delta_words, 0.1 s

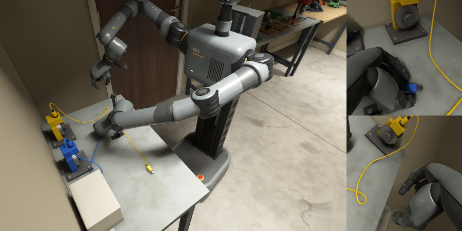R -336 619 862, -11 96 26, -87 3 -49, 19, tips 16 21 124, 26 71 125, 6 43 75, -13 40 67. L -303 748 687, -15 83 54, 82 -20 53, 16, tips 17 -24 124, 26 -69 125, 6 -44 75, -13 -40 67. Base. Camera 769, 3 69 72, 100 -5 0

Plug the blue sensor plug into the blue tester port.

R right 0 open 1t500500500i501500500m500500500r500500499 L down 1 tipaway 0 open 1t500500500i500500500m500499499r500500499 B500500500
